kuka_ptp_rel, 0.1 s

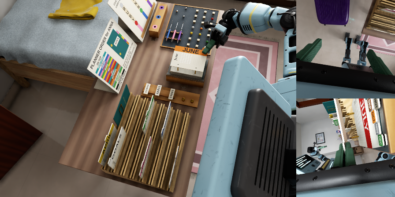R joints 66 95 -74 73 10 89 -38, 377 -540 129, 40 91 -13, 0 -14 -99, 2. L joints 8 136 58 112 139 -95 56, 370 225 389, 0 0 -100, 0 -100 0, 110. Torso joints 366. Base. Camera 356 151 1036, 20 -40 -89, -95 -29 -9

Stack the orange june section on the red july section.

R: PTP_REL {A1 -0.20, A2 -0.34, A3 -0.17, A4 -0.29, A5 0.05, A6 0.03, A7 -0.39}
R: GRIP(0.0)
